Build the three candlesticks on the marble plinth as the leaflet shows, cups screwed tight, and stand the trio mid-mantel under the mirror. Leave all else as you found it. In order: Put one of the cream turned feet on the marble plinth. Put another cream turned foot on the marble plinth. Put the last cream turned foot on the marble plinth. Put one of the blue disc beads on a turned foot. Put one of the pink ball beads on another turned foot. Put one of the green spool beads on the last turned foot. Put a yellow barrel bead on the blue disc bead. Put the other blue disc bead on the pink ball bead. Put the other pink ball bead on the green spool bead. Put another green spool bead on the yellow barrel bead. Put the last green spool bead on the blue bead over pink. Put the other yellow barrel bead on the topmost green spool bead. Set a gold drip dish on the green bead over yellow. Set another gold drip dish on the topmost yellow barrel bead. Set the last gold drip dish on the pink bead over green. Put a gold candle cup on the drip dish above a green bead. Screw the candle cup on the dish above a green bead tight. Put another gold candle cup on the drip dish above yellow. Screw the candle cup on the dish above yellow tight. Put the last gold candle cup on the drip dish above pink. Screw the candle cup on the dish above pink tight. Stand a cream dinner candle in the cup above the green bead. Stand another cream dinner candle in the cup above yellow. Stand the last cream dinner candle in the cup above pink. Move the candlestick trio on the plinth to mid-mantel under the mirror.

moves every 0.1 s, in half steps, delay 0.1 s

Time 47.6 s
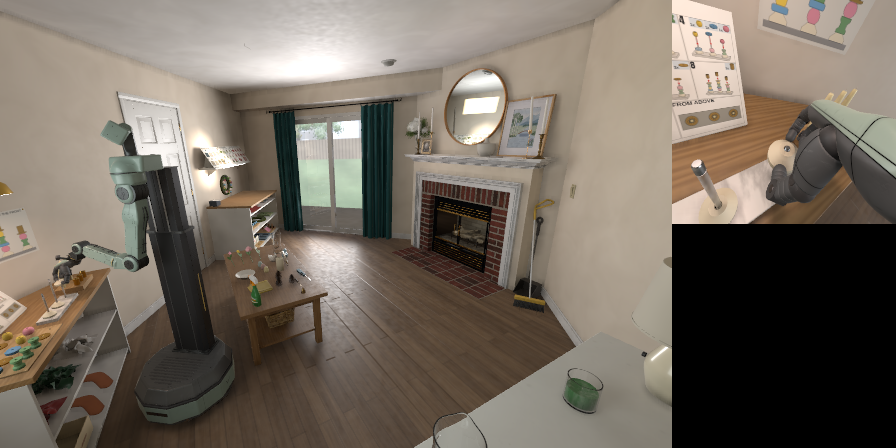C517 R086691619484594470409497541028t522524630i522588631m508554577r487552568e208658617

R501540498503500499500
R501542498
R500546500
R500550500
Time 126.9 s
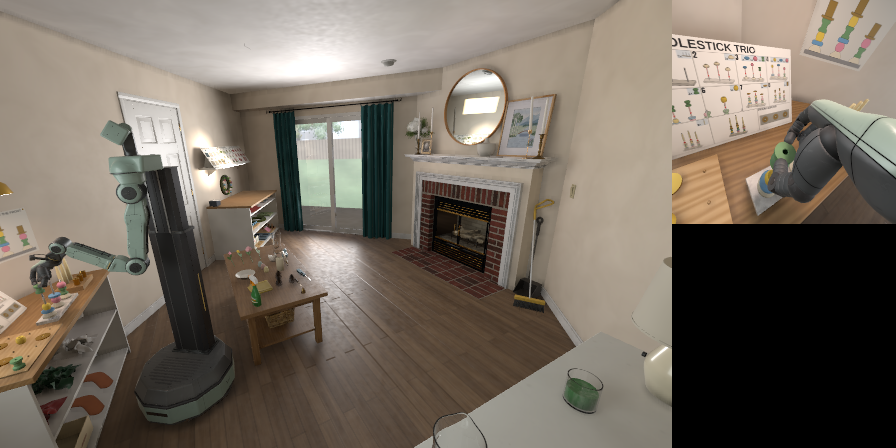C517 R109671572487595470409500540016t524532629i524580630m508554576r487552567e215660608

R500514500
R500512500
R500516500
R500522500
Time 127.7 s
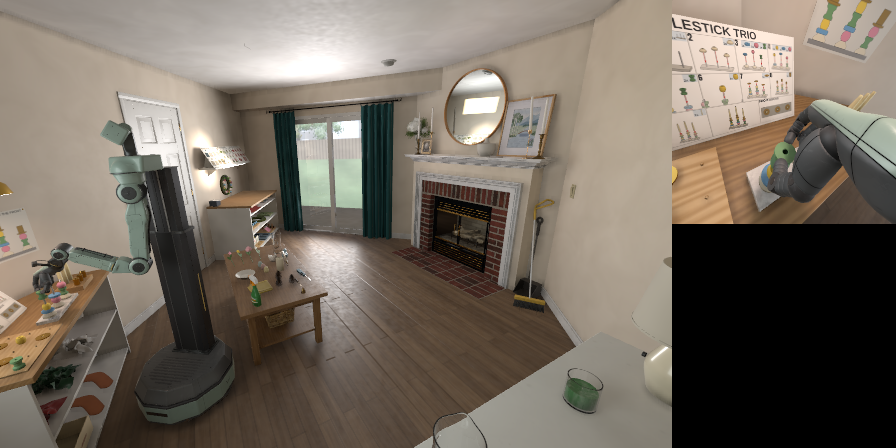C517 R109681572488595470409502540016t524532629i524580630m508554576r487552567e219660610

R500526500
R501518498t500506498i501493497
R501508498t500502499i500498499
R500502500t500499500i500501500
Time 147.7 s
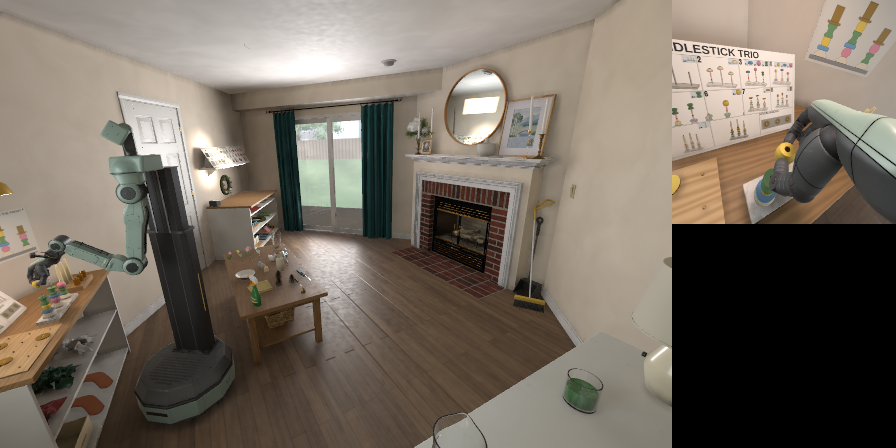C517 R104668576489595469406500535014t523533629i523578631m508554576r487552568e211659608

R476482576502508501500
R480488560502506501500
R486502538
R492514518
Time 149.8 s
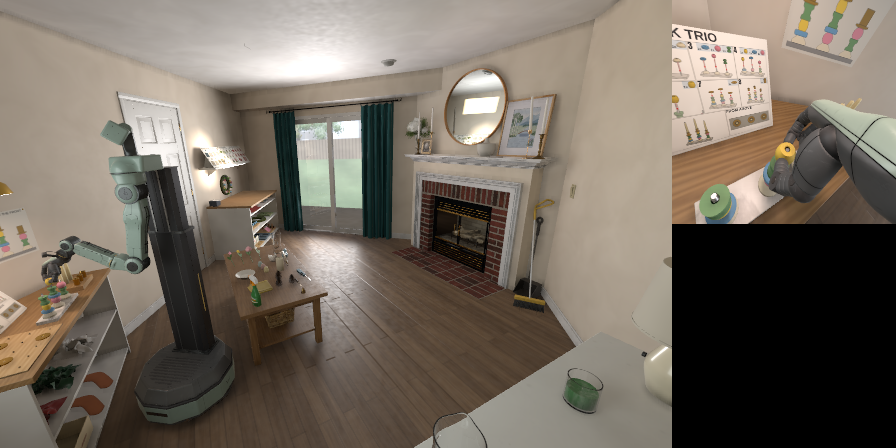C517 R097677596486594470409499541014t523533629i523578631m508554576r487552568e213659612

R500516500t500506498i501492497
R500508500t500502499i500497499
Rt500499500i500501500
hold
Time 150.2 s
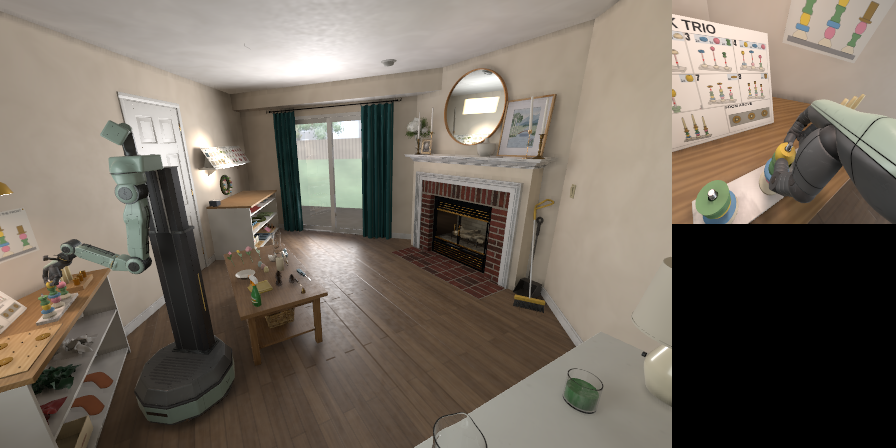C517 R097681596486594470409499541014t523533629i523578631m508554576r487552568e214660612

R500500500t500499500i500501500
Rt500499500i500501500
Rt500496500i500503500
Rt500493501i499506499m500499504r500498503
Rt500496499m500498508r500497507
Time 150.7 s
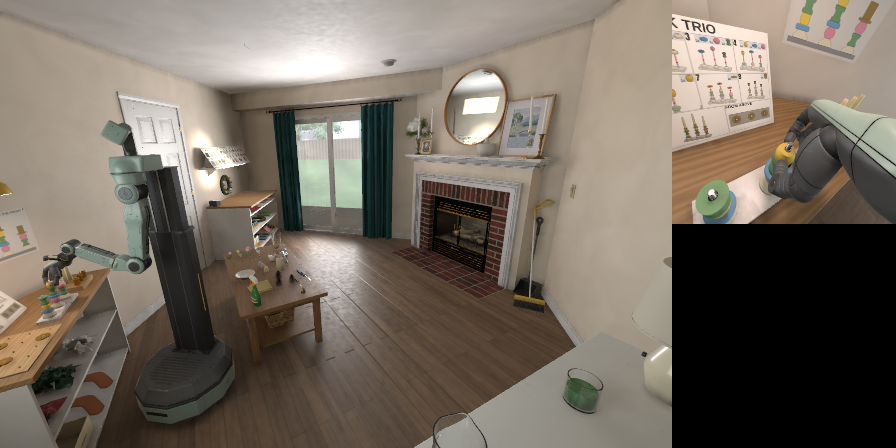C517 R097681596486594470409499541019t523529629i523582631m508554576r487552568e215660612

Rt500500499i500502499m500498509r500497508
Rm500500507r500499507
Rm500501505r500500505
Rr500500503
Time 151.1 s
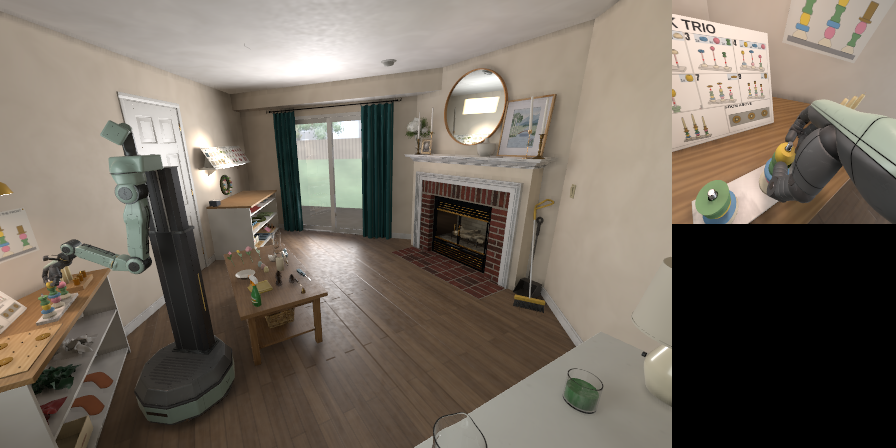C517 R097681596486594470409499541022t522527628i523585630m508552587r487549577e214660612

Rm500500502
hold
R500498500
R500488500
R501476498
R502462497
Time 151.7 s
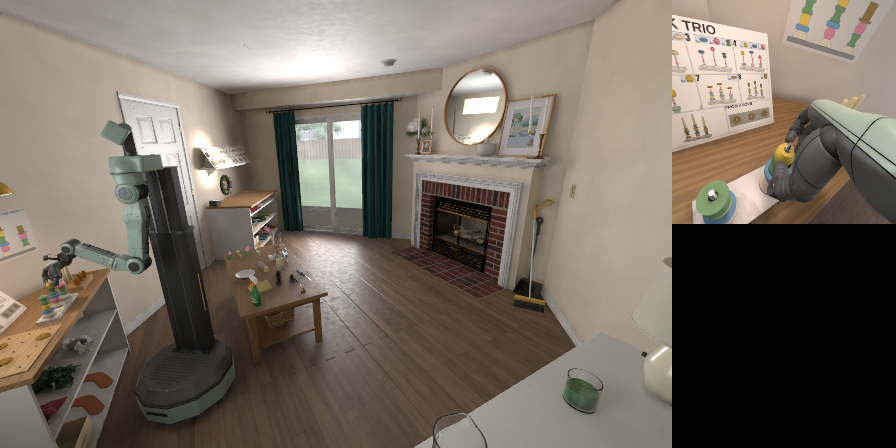C517 R097680596486594470409499541022t523528628i523585630m508552589r487549579e214660612

R508454491
R520462472500496500500
R532476451498494499500
R544486431498492499500
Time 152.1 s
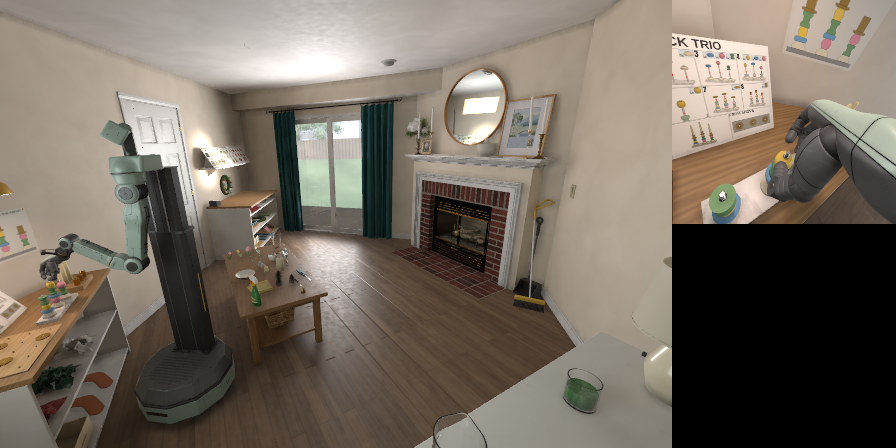C517 R099671593486594470408499540022t523528628i523585630m508552589r487549579e212659612

R553494418498492499500t499498500i499502500
R555508414498492499500t499494501i499505501
R554524416497490501500t499494503i499506503
R553536418497490501500
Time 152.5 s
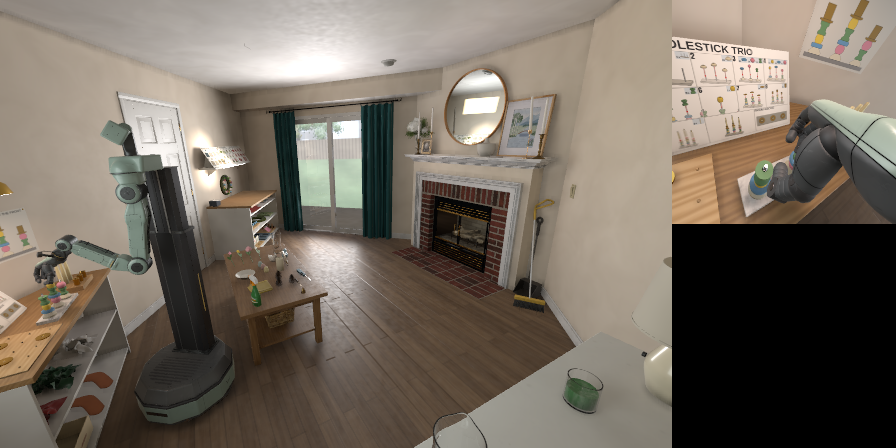C517 R110670576488594469406499535025t522525629i522587630m508552589r487549579e219660610

R553544419497490498500
R551550423497490498500
R550552425497490501500
R550552425497490501500
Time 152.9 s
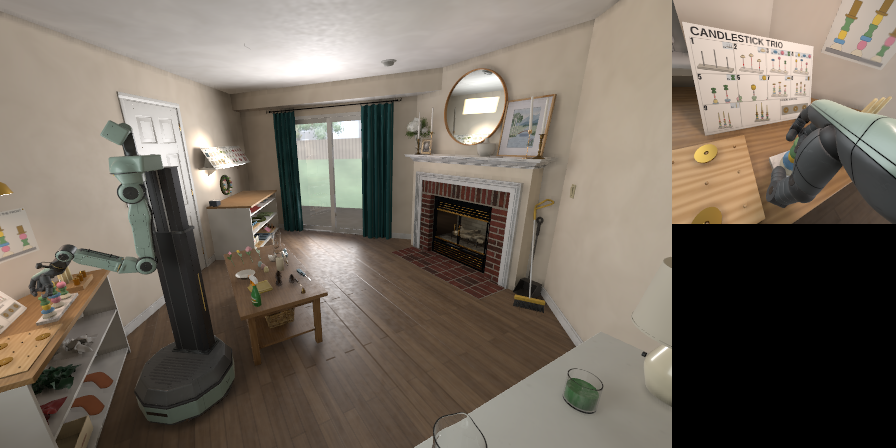C517 R122679558490594467404500528031t521522631i522591633m508552589r487549579e227661612

R550552425496490500500
R550554425497492498500
R548554428498492499500
R539554439497492501500
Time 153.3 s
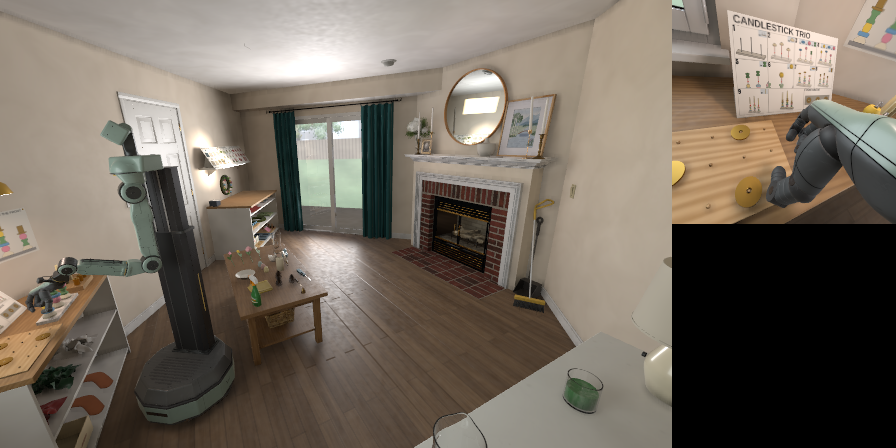C517 R133691541492593465402500522031t521522631i522591633m508552589r487549579e230661615

R528554458
R515544478498496499500
R505528491
R500514500498500499500
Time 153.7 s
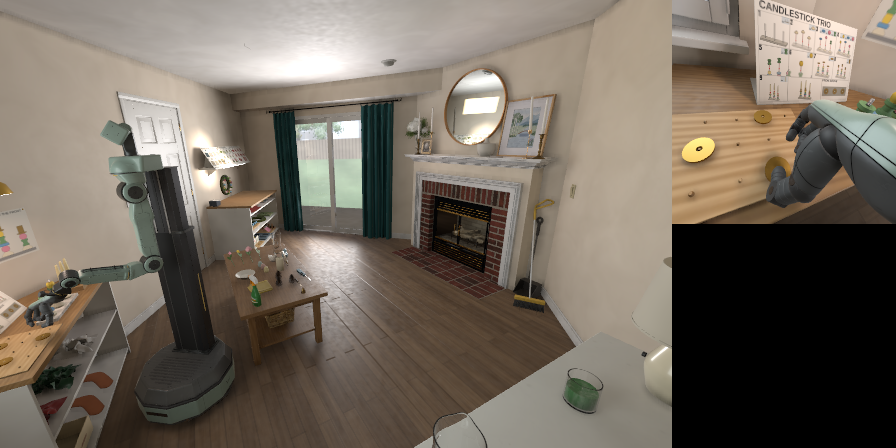C517 R139702531493593464402499518031t521522631i522591633m508552589r487549579e230661615

hold
hold
hold
hold
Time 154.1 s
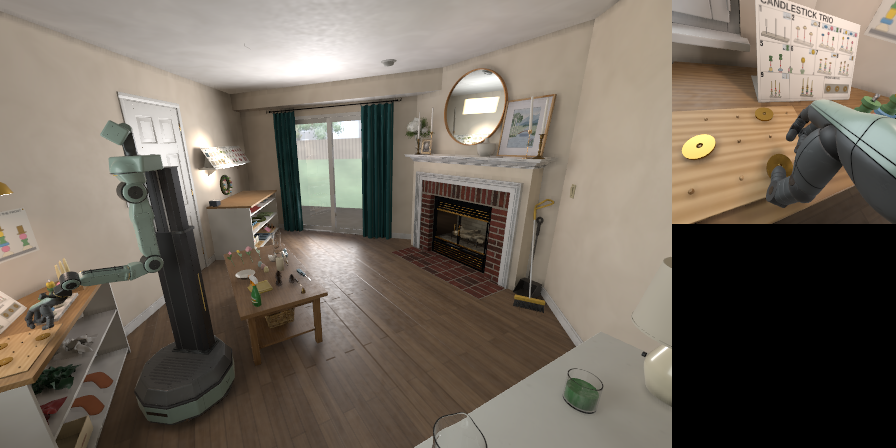C517 R139704531493593463402500518031t521522631i522591633m508552589r487549579e230661615

R500508500
R500516500
R500530500
R500540500
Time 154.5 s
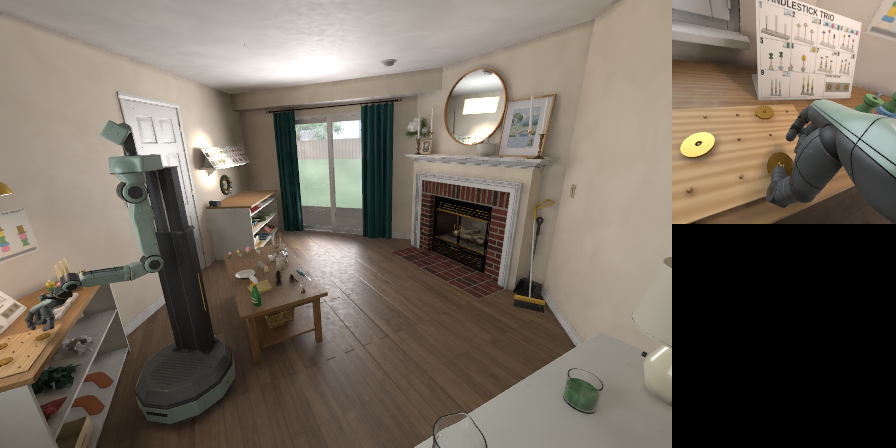C517 R139707531493593463402500518031t521522631i522591633m508552589r487549579e230661615

R500538500
R500530500
R500522500
R502516501
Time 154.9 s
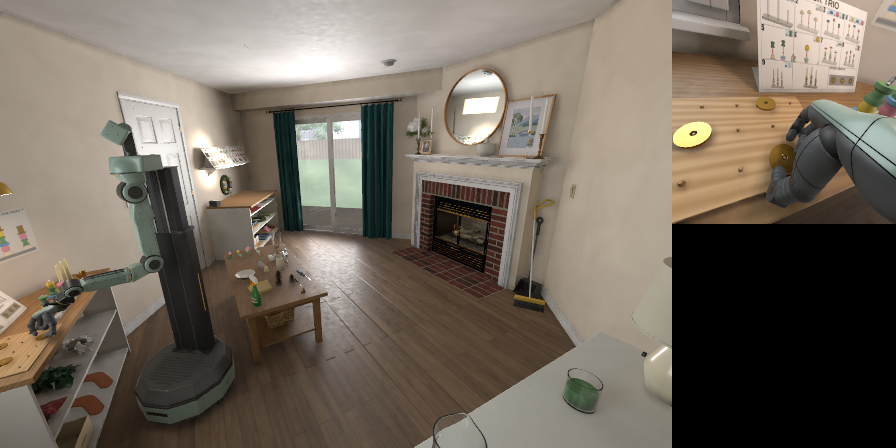C517 R139715531493593463402500518031t521522631i522591633m508552589r487549579e231661615

hold
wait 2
R500500500t501503497i501497497
Rt501505497i501495497
hold
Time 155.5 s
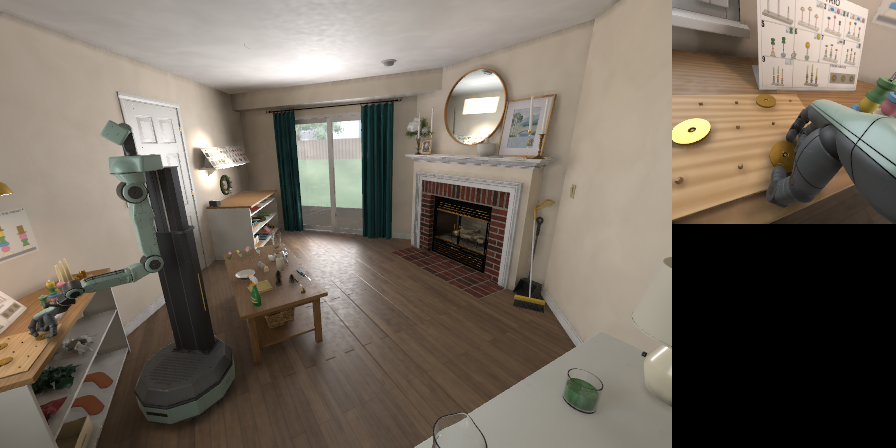C517 R139716531493593463402500518030t522522631i522590632m508552589r487549579e231661615

Ri500495500
Rt499499501i500498500
Rt499503500i500495498m500500498r500500498
Rt500507499i501493497m500500496r500500496
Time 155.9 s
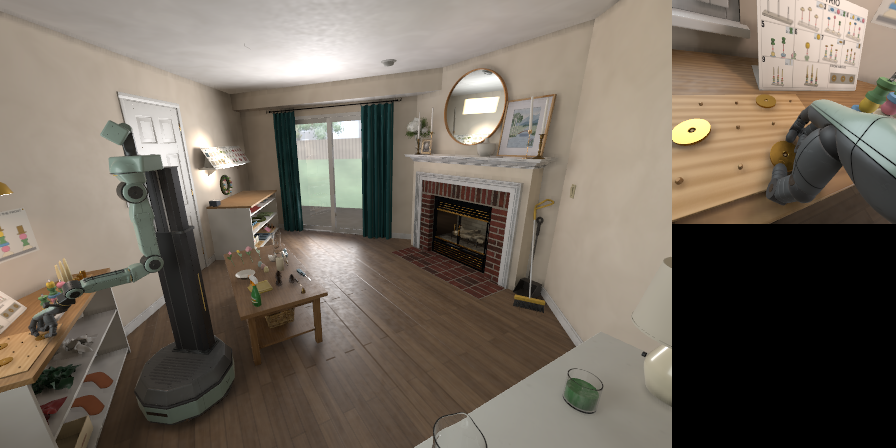C517 R139716531493593463402500518026t522524629i522587631m508552589r487549579e231661615

Rt500508498i501492497
R500498500t501510497i501490498m500500496r500500497
R500490500m500500496r500500497
R500478500m500500496r500500497
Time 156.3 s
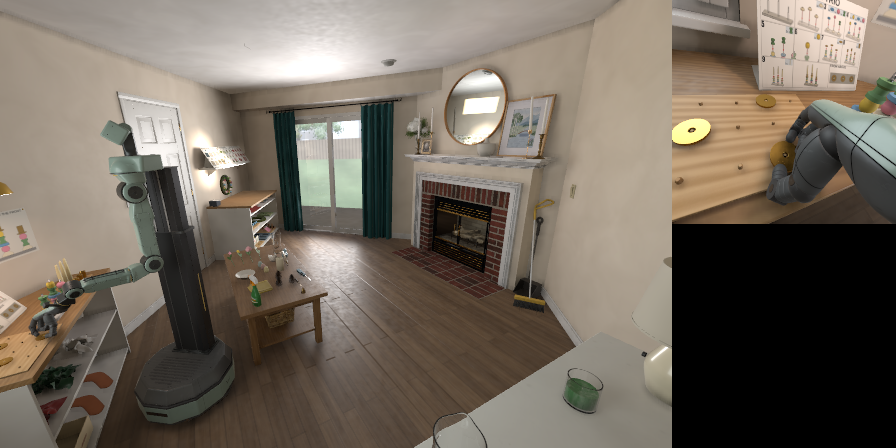C517 R139716531493593463402500518026t522524630i522586630m508552585r487549575e231661615

R500466500i502490496m500500496r500501497
R497454505m500500496r500501497
R491440511500502500500
R483438522500504500500m500501497r500501497
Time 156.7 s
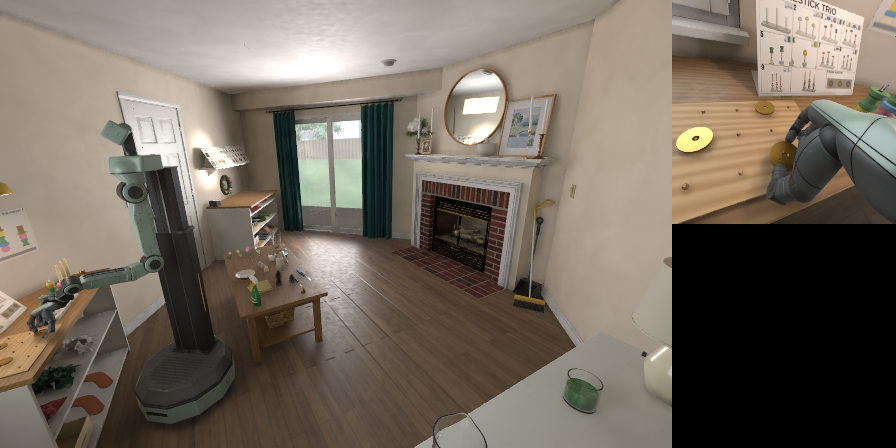C517 R139709532493593463402500518026t522524630i523586631m508552579r487550571e231661616

R471444534500506500500
R465450545500508500500
R464452547500510500500m500501499r499501499
R463454548500510500500
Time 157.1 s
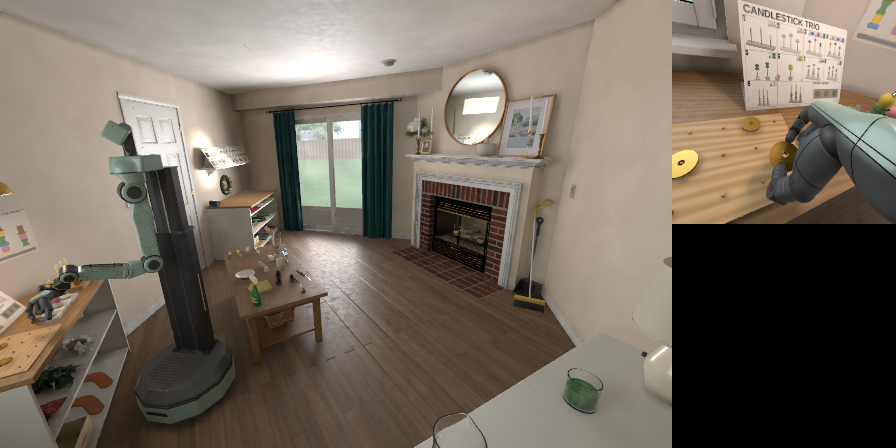C517 R134696539492593463402500522026t522524630i523586631m508553576r487551568e231661615

R461456549500508500500
R461458549502508501500
R462460552502510501500
R461464554503510499500
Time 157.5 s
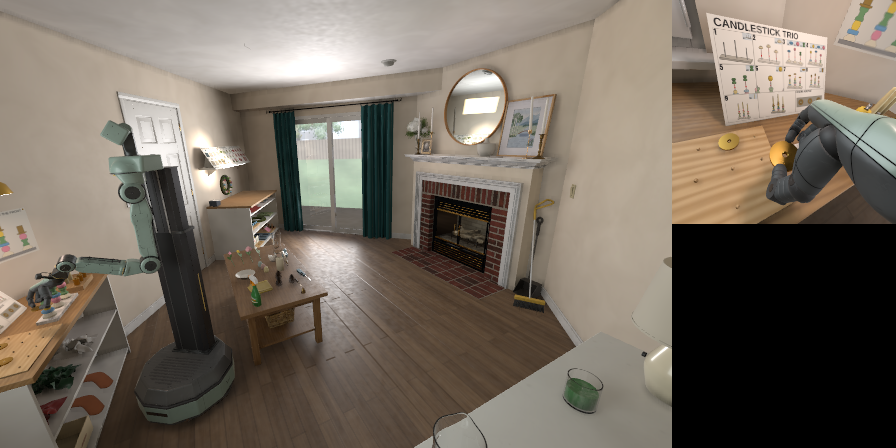C517 R125686550489592464404500528027t522524630i523586631m508554576r486551568e229661613

R459466553500510500500
R459468553500510500500
R460470555502510501500
R462476552502508501500
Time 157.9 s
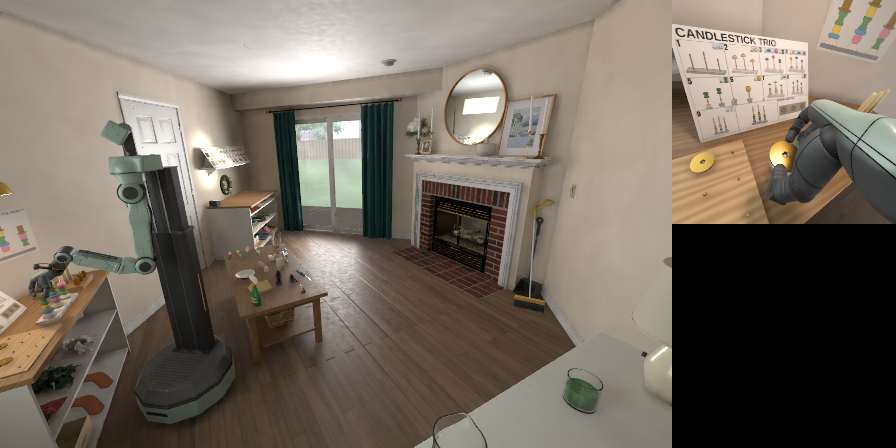C517 R116679562487593464407501535027t522524630i523586631m508554576r486551568e224661611

R468486544502506501500
R476498530502506501500
R488512516
R497514505
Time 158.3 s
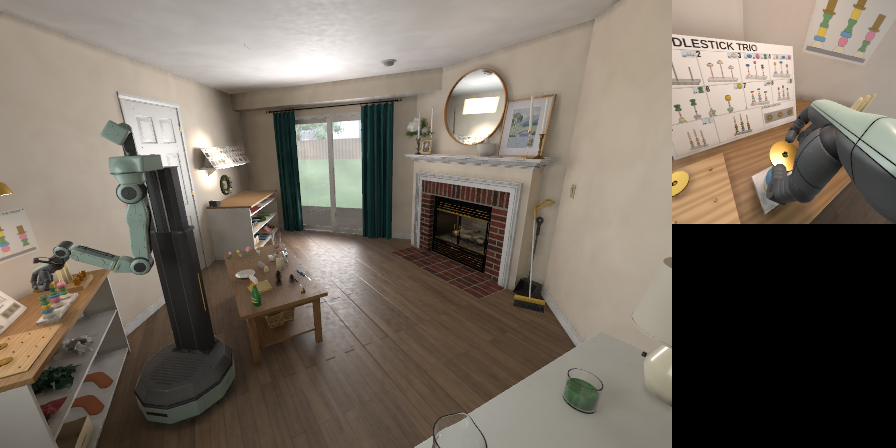C517 R109675571485593466408500540027t522524630i523586631m508554576r486551568e220660610

hold
hold
R500500500
hold
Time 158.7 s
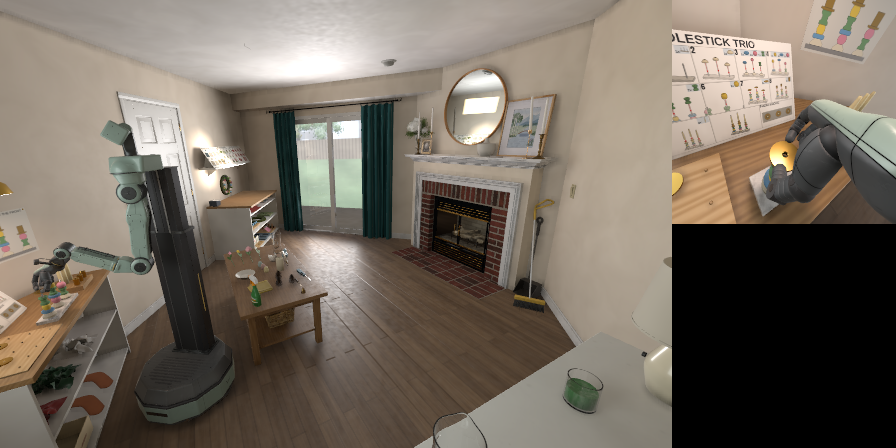C517 R108677572485593466409500541027t522524630i523586631m508554576r486551568e220660611

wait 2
R500506500
R502510501497500501500
R502512501
R500512500
